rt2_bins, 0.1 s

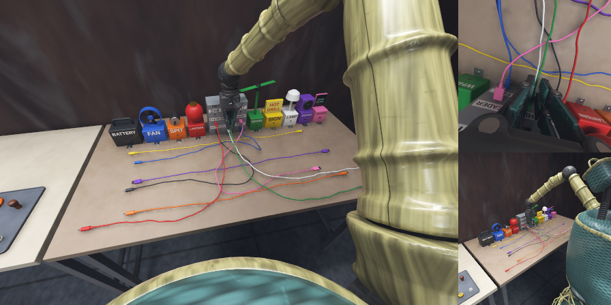R 817 -176 91, -1 0 -100, 2 100 0, 11. Base. Head -13 44. Camera 128 -19 590, 70 -16 -70, -22 -98 0

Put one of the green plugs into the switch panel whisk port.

0 125 128 128 128 128 128 255 128 128 128 128 128
